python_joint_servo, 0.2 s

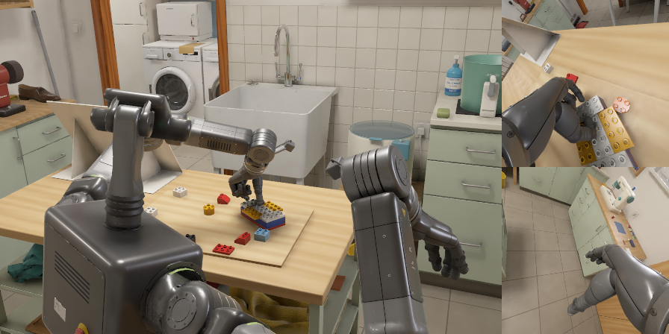R joints 145 89 -78 122 95 -111 42, 330 -407 232, 0 0 -100, 98 -20 0, 96, tips 15 -12 123, 21 106 124, 4 106 125, -13 107 122, -28 104 102. L joints 126 32 -120 84 88 -97 130, 581 272 39, 1 -10 -100, -9 -99 9, 20, tips 17 -23 107, 17 -70 108, 6 -45 63, -10 -43 56, -22 -41 51. Torso joints 166. Base. Camera -296 -776 687, 60 71 -36, 76 -65 -3
right.servo_j([2.534, 1.551, -1.355, 2.133, 1.666, -1.932, 0.741])
right.gripper.move(0.096)
right.move_thumb(0.015, -0.012, 0.123)
right.move_index(0.021, 0.106, 0.124)
right.move_middle(0.004, 0.106, 0.125)
right.move_ring(-0.013, 0.107, 0.122)
right.move_little(-0.028, 0.104, 0.102)
left.servo_j([2.207, 0.560, -2.094, 1.475, 1.543, -1.693, 2.275])
left.gripper.move(0.020)
left.move_thumb(0.017, -0.023, 0.107)
left.move_index(0.017, -0.070, 0.108)
left.move_middle(0.006, -0.045, 0.063)
left.move_ring(-0.010, -0.043, 0.056)
left.move_little(-0.022, -0.041, 0.051)
torso.move(0.166)
base.move(0.000, 0.000, 0.000)

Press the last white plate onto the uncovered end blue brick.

left.gripper.move(0.021)
left.move_thumb(0.017, -0.022, 0.107)
left.move_index(0.017, -0.071, 0.108)
left.move_middle(0.006, -0.044, 0.069)
left.move_ring(-0.010, -0.042, 0.061)
left.move_little(-0.021, -0.040, 0.056)
